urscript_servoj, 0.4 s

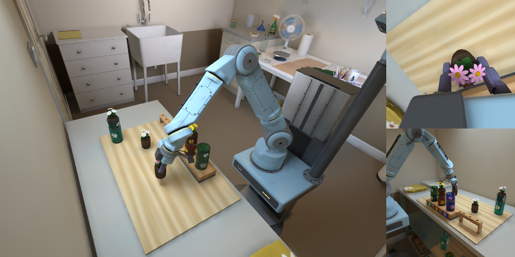R joints 34 31 32 110 -48 33 31, 588 -98 126, 34 -9 -94, -24 -97 0, 46. Torso joints 443. Base. Camera 790 405 762, -44 -65 -62, -85 52 6
servoj([0.5875, 0.5366, 0.5573, 1.9124, -0.8434, 0.5713, 0.5338])
rq_move(93)
set_torso([0.443])
set_base([0.000, 0.000, 0.0000])

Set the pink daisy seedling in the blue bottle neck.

servoj([0.7888, 0.3573, 0.6304, 1.9566, -0.6801, 0.6842, 0.3900])
rq_move(97)
set_base([0.000, 0.000, 0.0001])
